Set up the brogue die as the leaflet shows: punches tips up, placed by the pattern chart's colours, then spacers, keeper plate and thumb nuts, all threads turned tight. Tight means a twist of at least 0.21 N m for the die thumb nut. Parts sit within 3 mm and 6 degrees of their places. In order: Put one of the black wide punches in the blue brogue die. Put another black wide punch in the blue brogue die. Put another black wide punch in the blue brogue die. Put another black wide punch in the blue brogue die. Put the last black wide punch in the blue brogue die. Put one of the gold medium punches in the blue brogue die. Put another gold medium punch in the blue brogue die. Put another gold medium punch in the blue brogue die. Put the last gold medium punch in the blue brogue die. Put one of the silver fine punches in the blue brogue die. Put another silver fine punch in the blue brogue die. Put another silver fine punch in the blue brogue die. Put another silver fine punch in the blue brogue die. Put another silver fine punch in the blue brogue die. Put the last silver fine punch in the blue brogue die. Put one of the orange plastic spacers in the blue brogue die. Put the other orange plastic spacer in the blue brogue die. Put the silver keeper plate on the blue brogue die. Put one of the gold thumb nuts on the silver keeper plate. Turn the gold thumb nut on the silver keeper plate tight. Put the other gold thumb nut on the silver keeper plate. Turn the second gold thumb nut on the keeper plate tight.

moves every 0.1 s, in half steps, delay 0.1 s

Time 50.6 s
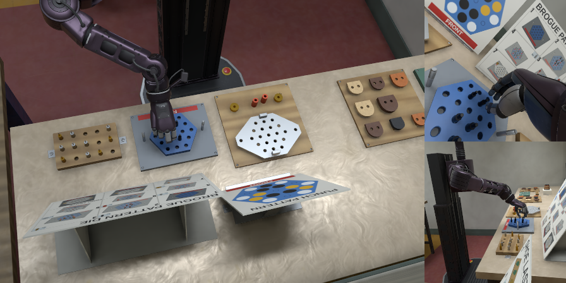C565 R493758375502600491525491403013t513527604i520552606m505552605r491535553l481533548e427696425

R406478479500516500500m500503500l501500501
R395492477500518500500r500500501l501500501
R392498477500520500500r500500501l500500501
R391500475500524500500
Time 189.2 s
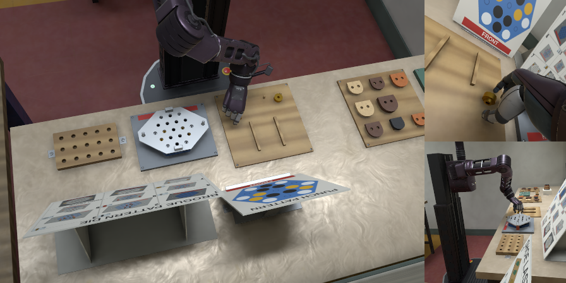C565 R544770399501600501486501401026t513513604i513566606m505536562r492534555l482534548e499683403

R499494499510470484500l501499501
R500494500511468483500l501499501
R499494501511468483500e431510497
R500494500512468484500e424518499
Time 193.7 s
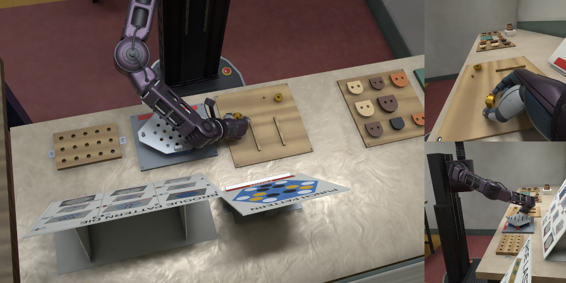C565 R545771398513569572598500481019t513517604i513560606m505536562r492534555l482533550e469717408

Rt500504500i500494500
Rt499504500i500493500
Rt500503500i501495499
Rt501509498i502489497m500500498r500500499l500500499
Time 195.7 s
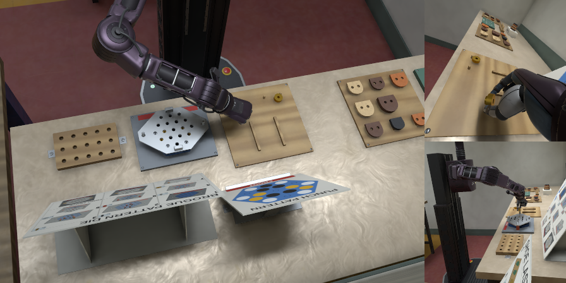C565 R545764398505598521599498485012t514521605i516554606m505537553r492534548l482534544e461695404

R497484509458496506500
R496486507458498506500
R496486504459498505500
R494488503459498505500
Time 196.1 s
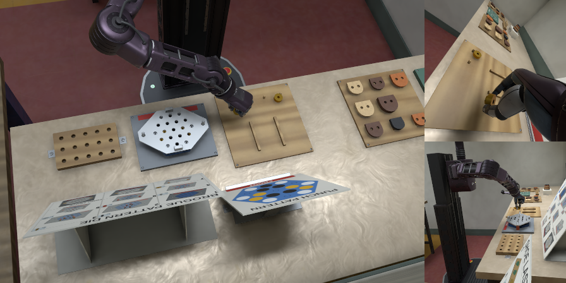C565 R544761398501600493599498488012t516521605i513554605m505537553r491535547l482535543e460689404

R493490504458498506500
R493494504459498505500
R493494504459498505500
R493496504462498505500t499519494r500501500
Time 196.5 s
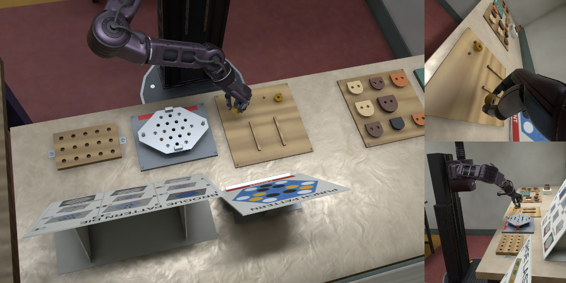C565 R542759398498594466599499489012t516521605i513554606m505537553r491535547l482535543e458694405

R494498506463498506500
R496500504465498505500e510520498
R496500504466498503500
R496498504470498505500
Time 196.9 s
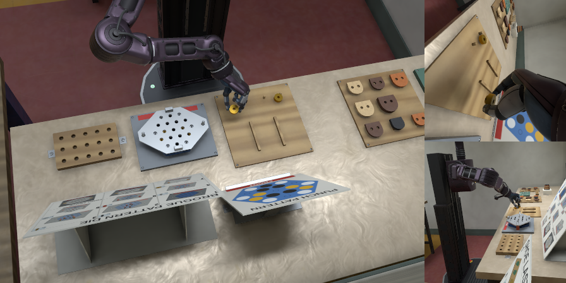C565 R541758398495582443600499491012t516522605i513554606m505537553r491536547l482535543e459699405

R496498504480500503500
R499498501t498519494
hold
hold
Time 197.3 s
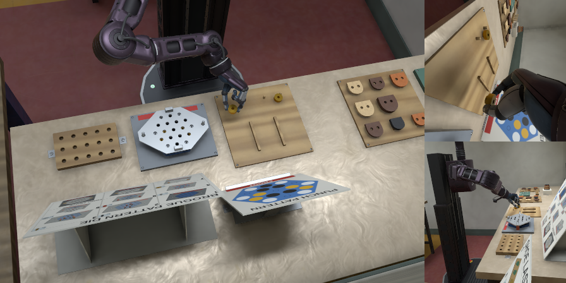C565 R540757398495573432600500492012t515522605i512554606m505537553r491536547l482535543e460701405

R489494497
R476490491500498503500
R459484482
R447482477499496504500
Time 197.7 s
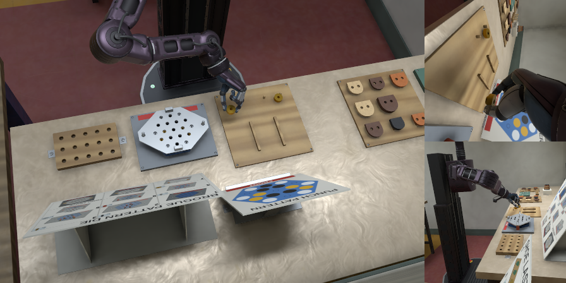C565 R538757397494573432600500492012t513522604i512554606m505537553r491536547l482535543e457700406

R439482474497496503500e430466530
R437488473499496504500
R443494476499496504500
R453502480499496504500
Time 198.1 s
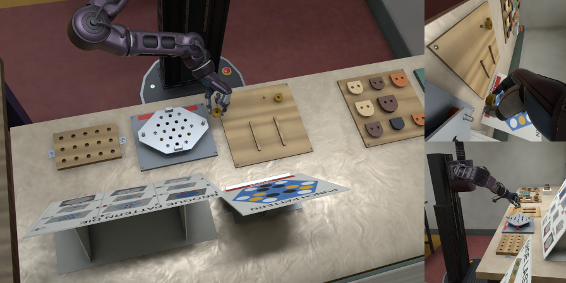C565 R526754391495572431600502495012t513522604i512554606m505537553r491536547l482535543e444694411

R470510488
R484514493
R494512497499500501500
hold
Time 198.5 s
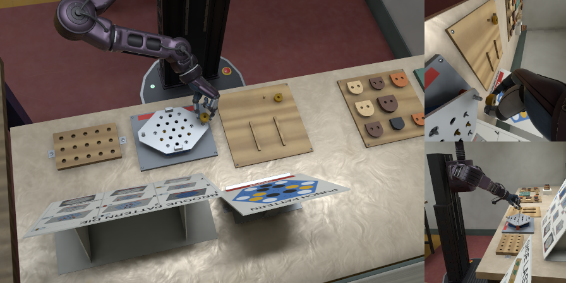C565 R519755388495572430600504496012t513522604i512554606m505537553r491536547l482535543e437693416

hold
hold
R503500503501500504500
R504502501502500510500
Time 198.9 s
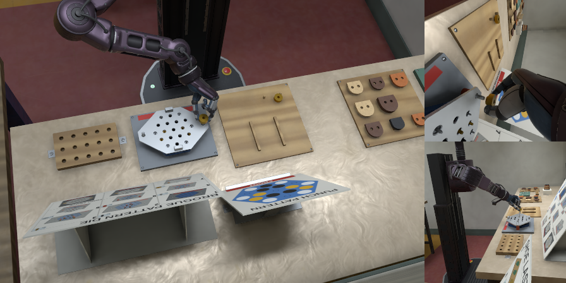C565 R518756388494571430600505496012t513522604i512554606m505537553r491536547l482535543e437694416

R504504501502500510500
R503506503502500507500
R501508501
R501508501
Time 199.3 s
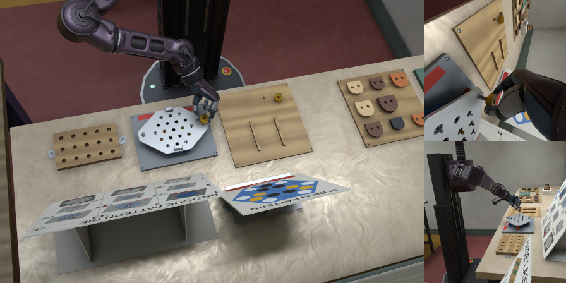C565 R519757388490572431599510497012t513522604i512554606m505537553r491536547l482535543e440693414

R501510501
R501510501
R501510501
R501510501
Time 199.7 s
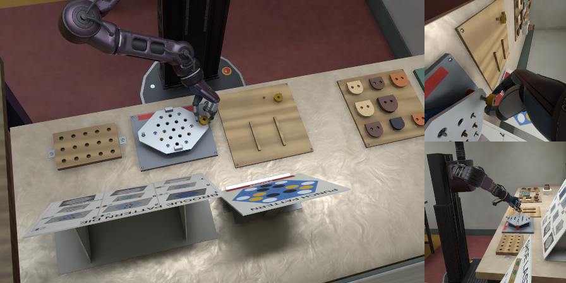C565 R519759388490572431599510497012t512522604i512554606m505537553r491536547l482535543e440694414

R501510501
R501510501
hold
R500504503
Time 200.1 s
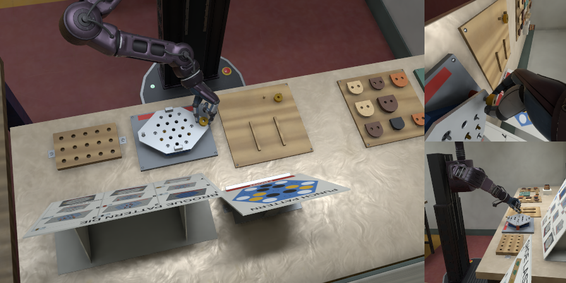C565 R519761388490572431599510497012t512522604i512554606m505537553r491536547l482535543e441695414

R501498501
hold
Rt503518495
hold
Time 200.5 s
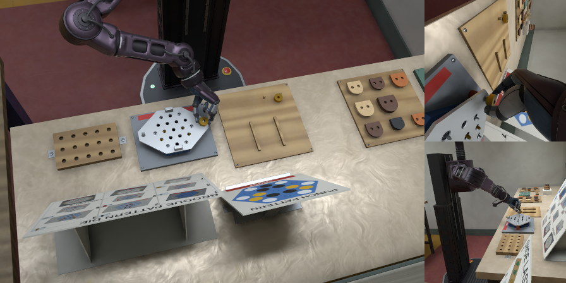C565 R519761388490572431599510497012t512522604i512554606m505537553r491536547l482535543e440695414

hold
hold
R500502503
R500502503500502500500
R501502501500514500500
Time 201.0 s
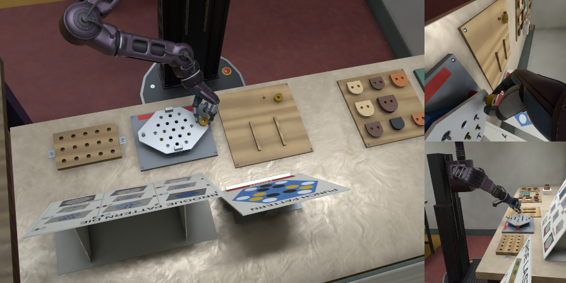C565 R519761388490572431599510497012t513522605i512554606m505537553r491536547l482535543e440695414

R503500500500526500500
R504500501499534501500
R506500500499536501500
R506500500500536500500
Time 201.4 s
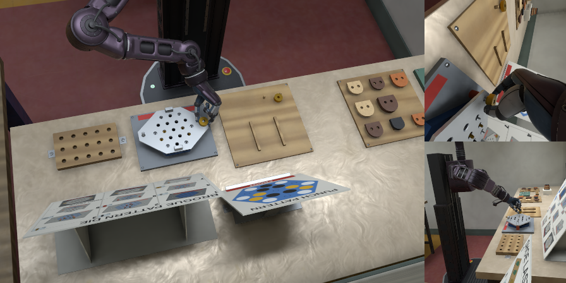C565 R519761388478571434597510479012t513522605i512554606m505537553r491536547l482535543e444698412

R503500500500532500500t500514496i502485495
R503500500500522500500t500505499i501495499
R501500501t500499500i500501500
Rt500497500i500503500
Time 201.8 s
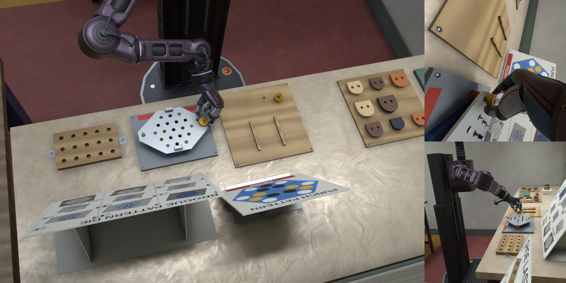C565 R519761388466572439592510461013t513521605i512555606m505537553r491536547l482535543e451701409

Rt500495500i500505500
Rt500490500i500511499m500501503r500500503l500499503
Rt500494500i500509499m500500505r500499503
Rt500497500i500505500m500500505r500498506l501498505
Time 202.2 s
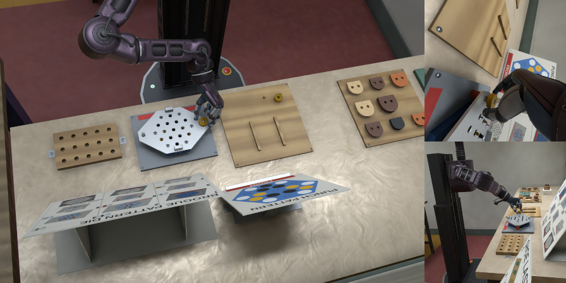C565 R519761388466572439592510461024t513514605i512563605m505538554r491536548l482535544e451702409

Rm500500505l500500503
Ri500499500m500499504r500500503
Rm500499504r500500502l500500501
R501498499506506494500r500500502l500500501
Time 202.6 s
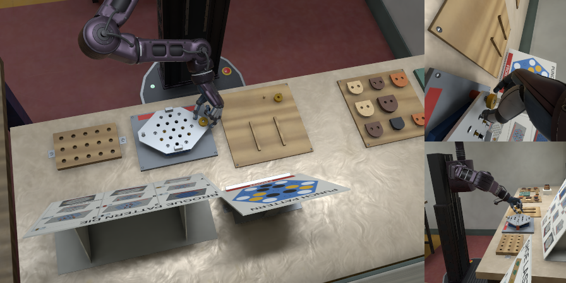C565 R519761388466572439592510461026t513513605i512566605m505537561r491534553l481534548e451701409

R501498499511514488500
R500498500515520481500l500500501e492494503
R499496499517522480500
R500496497518524478500
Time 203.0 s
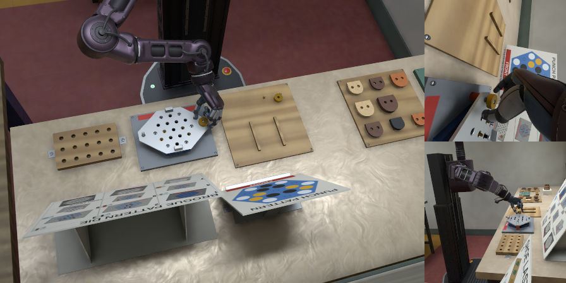C565 R519761388468579448588505453025t513513605i512565605m505536562r492534555l481534549e450701409

R500496497521526478500
R500496497522526477500
R499496496521526476500
R497498497521526476500
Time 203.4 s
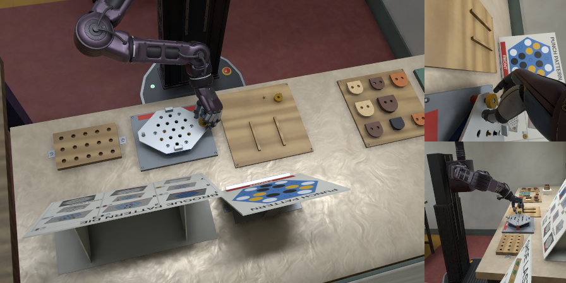C565 R519761387473590466579500438025t513513605i512565605m505536562r492534555l481534549e448701410

R499498499521526476500
R499496499519526477500
R499496499519526477500
R499498499521524478500
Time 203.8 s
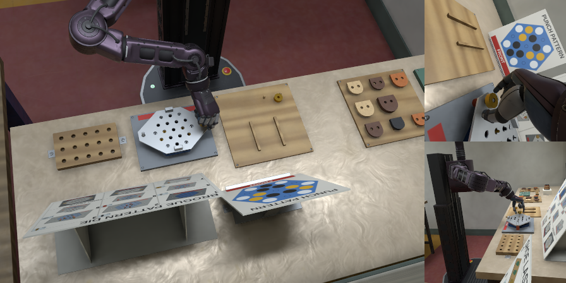C565 R518760387484597483566498425025t513513605i512565605m505536562r492534555l481534549e444701413

R497500497519522480500
R499498499517520480500
R499498499514518483500
R499498499510512490500
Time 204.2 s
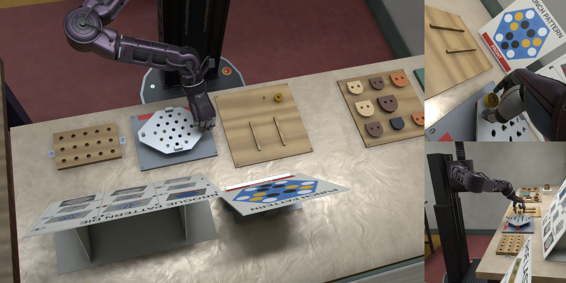C565 R518760387497600497554499416025t513513605i512565605m505536562r492534555l481534549e441702415

hold
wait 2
Ri500501501
Rt500495501i502507502m499501510
Rt500486501i504512501m499511528
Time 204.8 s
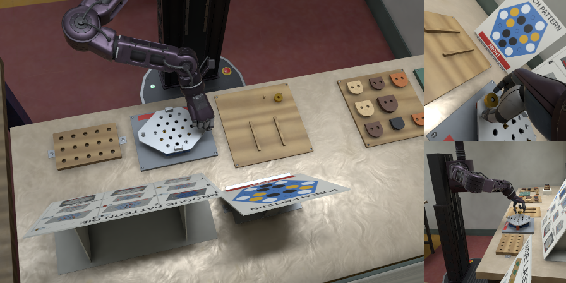C565 R518760387500600501551501414025t513513605i512566605m505536562r492534555l481534549e440702415

Rt500480499i506519499m499537540
Rt500482497m500549532
Rt500488498i504511498m501538515
Rm501530506
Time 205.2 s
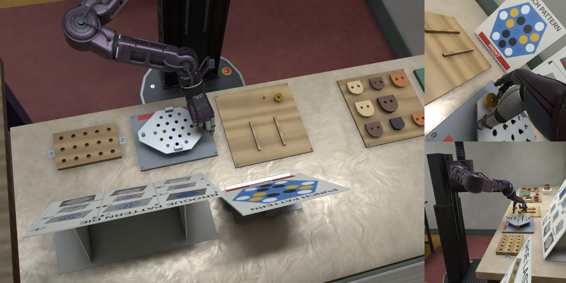C565 R518759387500600500551500414063t513495605i518584606m504558599r492534555l481534549e440702415

Rm501512499
hold
Rm500503500
hold
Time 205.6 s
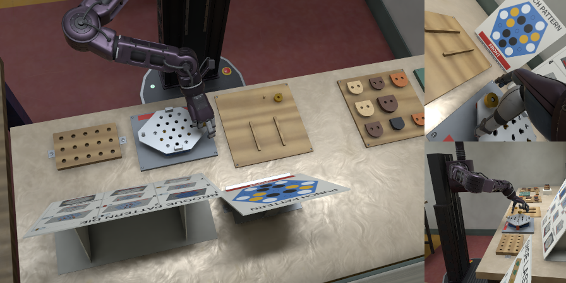C565 R518760387500600501551501414081t513489603i520588605m505589605r492534555l481534549e440702415

hold
Rt500510502i500495501m500494500l501499501
Rt500517502i500488501m500488500
Rt500516501i500488500m500488500
Rt500511500i500493499m500488500
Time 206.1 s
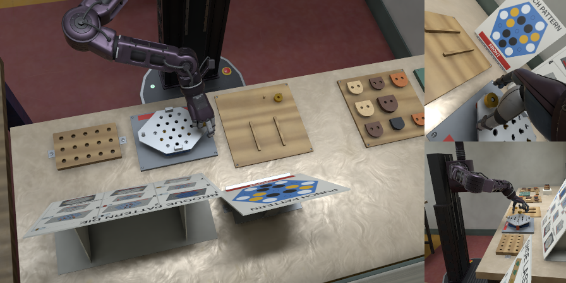C565 R518760387500600501551501414067t513500605i520579607m505582605r492534555l482533550e440702415

Rt500509499i500493499m500488500
Rt499508500i500489500m500488500
Rt500508500i500488500m500489500
Ri500495500m500495500
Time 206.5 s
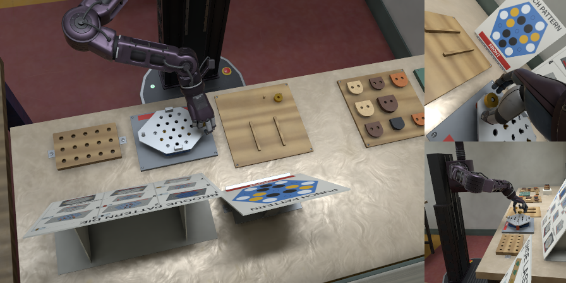C565 R518760387500600501551501414043t513512604i520568606m505567605r492534555l482533550e440702415

Ri500496500m500496500
Rt500504499m500498499
Rt500501500m500499500
Rt500505499i500497499m500497499l500500499
R501500504t500499501i501500500m500500501l500501500
R496500513t500499500l501500500
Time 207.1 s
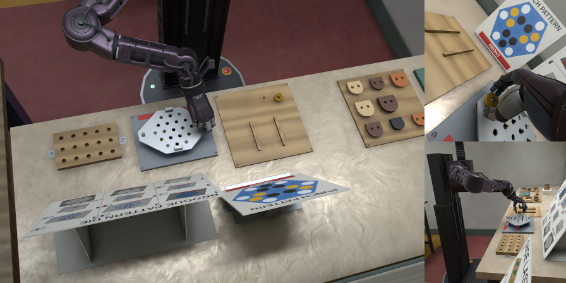C565 R518760387500600501551501414032t513518604i520562605m505562605r492534555l482533550e440702415

R486500520i500501500l500500501
R463500512e466488523
R452500495m500498499
R482502464m500496498
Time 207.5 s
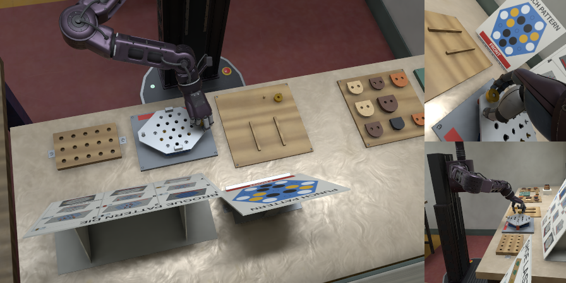C565 R516760389500600500551500414037t513517604i521568606m505565606r492534555l482533550e437701417

R529500444i498490499m500499499
R552498466i499496500
R548500508i500499500
R546500525i500501500
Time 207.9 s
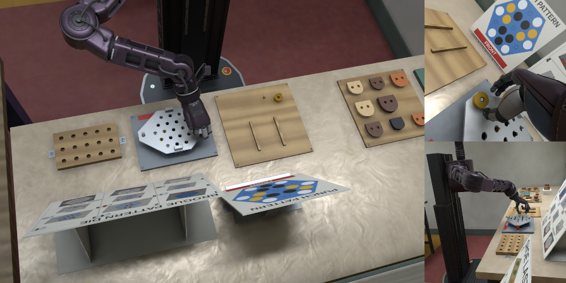C565 R517761381500600501551501414033t512516604i519561605m505562605r492534555l482533550e440701415

R549498527499500499500e534506480
R528498552t510506501i500501500e513504493
R493498571t511512500
R461500540t504506500
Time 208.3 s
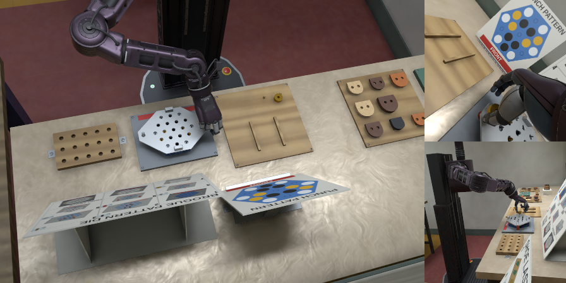C565 R524760387500600500551500414037t511512604i520562605m505562605r492534555l482533550e446702412

R450500491t500501500
R441502469
R437502470m498493499
R475502457t499499500m498491499
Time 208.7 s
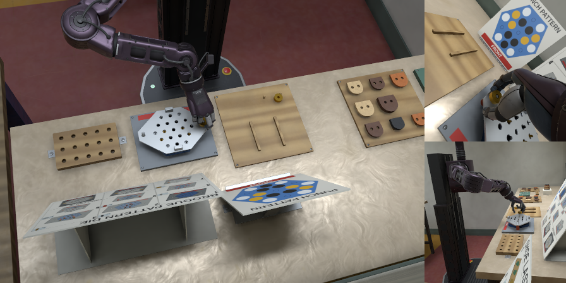C565 R516760390500600500551500414038t514518604i521566605m506569606r492534555l482533550e438701417

R527500443i498490500m500497500
R553498468i500496500m500500501e549500464
R550500509i500499500m500501500
R544498526i500501500m500501500
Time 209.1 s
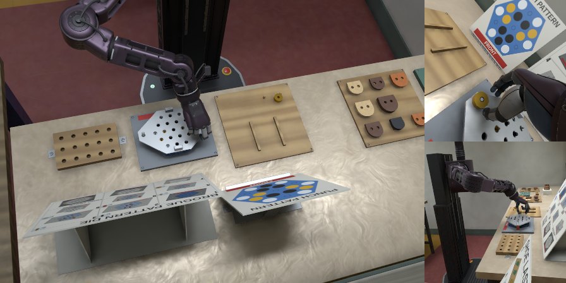C565 R517761381500600501551501414032t512516604i519561605m505561605r492534555l482533550e440701415

R549498527i500501500
R526498550t510507501
R493498571t511511500
R461500540t504505500
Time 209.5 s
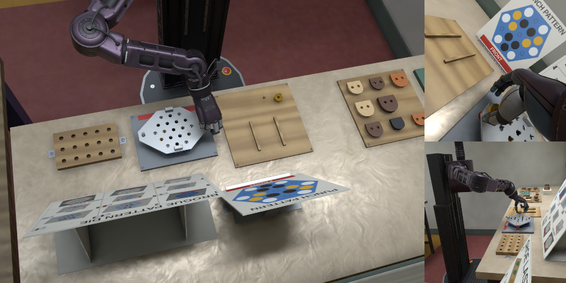C565 R524761388500600500551500414036t511513605i520562605m505562605r492534555l482533550e445703412

R450500491t500501500
R441502469t498499500
R437502467m498493499e454476531
R475502457m498491498
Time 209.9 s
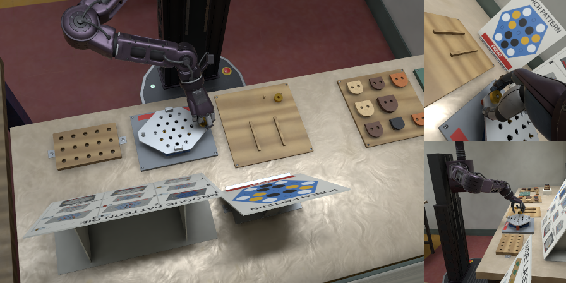C565 R517760390500600500551500414038t514517605i521566606m507569606r492534555l482533550e437702417

R526500442i498490499m499497499
R553498468i499496500
R548498508i500499500m500501500
R544498526i500501500
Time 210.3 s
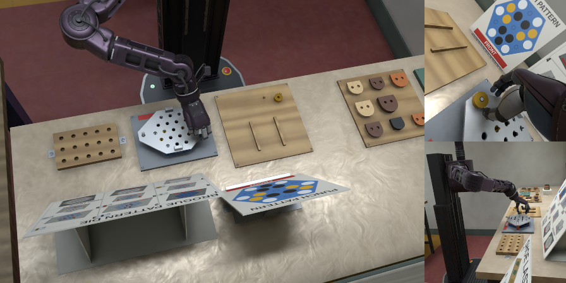C565 R517761381500600501551501414032t512516604i520561605m505561605r492534555l482533550e440700415

R549498527
R528498552t510506500
R493500571t511511500e482504513
R460500539t504505500
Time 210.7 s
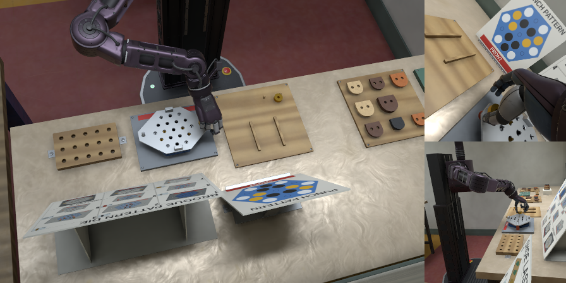C565 R524761388500600500551500414037t511513605i520562605m505562605r492534555l482533550e445703412

R450500491t500501500
R441500469t498499500m500499500
R436502469t498499500m498492499
R475502457i499495500m498490499
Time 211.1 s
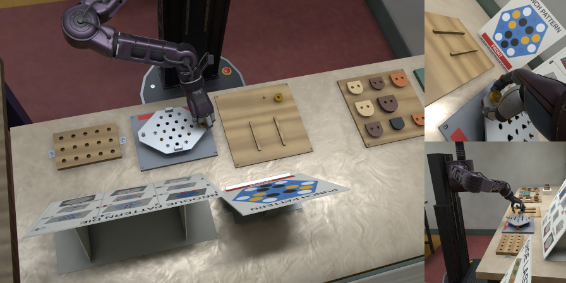C565 R516761390500600500552500414038t514517604i521567605m507569606r492534555l482533550e438701417

R526500442i498490499m499497499
R553498468i500496500m500501500
R550498509i500499500
R544498526i500501500e532504481
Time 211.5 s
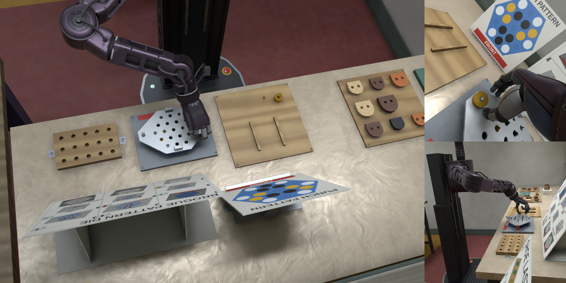C565 R517761381500600501551501414032t512516604i520561605m505561605r492534555l482533550e440701415

R547498526i500501500
R526498550t510507501
R493500571t510511500
R461500540t503505500
